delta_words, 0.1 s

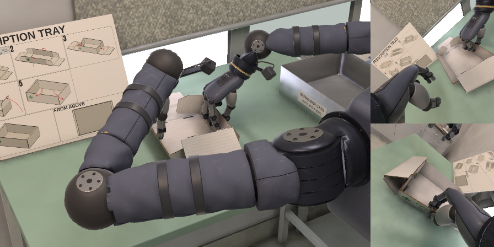R 77 839 1310, 0 100 0, -94 0 -34, 0, tips 15 41 123, 23 54 125, 6 55 125, -10 43 56, -22 42 51. L -76 719 1115, 0 100 0, 40 1 -92, 46, tips 15 -16 124, 24 -78 125, 6 -77 125, -10 -40 66, -21 -40 59. Base. Camera 882, -1 54 84, 100 1 0

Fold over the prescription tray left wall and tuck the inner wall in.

R left 1 up 1 near 10 cw 9t502518492i498492496m500492496r500500500l501500500 L right 0 open 1t500500500i500501500m500500500r500500500l500500499 B500500500
